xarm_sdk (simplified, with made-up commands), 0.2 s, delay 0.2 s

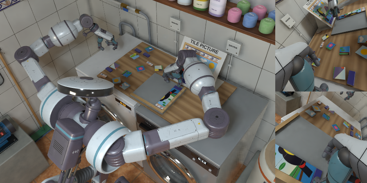R 732 -54 73, 1 -17 -98, -4 98 -17, 42, tips 22 15 149, 22 101 150, 9 54 93. L 663 463 146, 1 1 -100, -65 76 0, 37, tips 23 -18 142, 23 -98 144, 8 -54 93. Base. Camera -248 -791 1314, 46 51 -73, 68 -73 -8
right.set_servo_cartesian([731.9, -54.0, 73.4, -170.0, 0.0, -177.8])
right.set_gripper_position(303)
right.move_thumb(21.7, 15.0, 148.6)
right.move_index(21.6, 101.3, 149.9)
right.move_middle(8.6, 54.4, 92.7)
left.set_servo_cartesian([663.3, 462.8, 145.8, 179.8, 0.5, -139.7])
left.set_gripper_position(267)
left.move_thumb(22.6, -18.1, 142.4)
left.move_index(22.7, -97.6, 143.8)
left.move_middle(8.4, -54.1, 93.3)
base.move(0.0, 0.0, 0.0)

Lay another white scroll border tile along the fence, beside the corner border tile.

right.set_servo_cartesian([684.5, 51.1, 87.1, -172.4, 2.9, -176.1])
right.set_gripper_position(305)
right.move_thumb(21.6, 14.9, 148.5)
right.move_index(21.6, 101.5, 149.8)
right.move_middle(8.7, 54.5, 92.8)
left.set_servo_cartesian([663.8, 463.2, 145.4, 179.9, 0.5, -139.7])
left.set_gripper_position(266)
left.move_thumb(22.6, -18.9, 142.2)
left.move_index(22.7, -97.7, 143.8)
left.move_middle(8.4, -54.0, 92.6)
base.move(0.1, 0.0, 0.0)
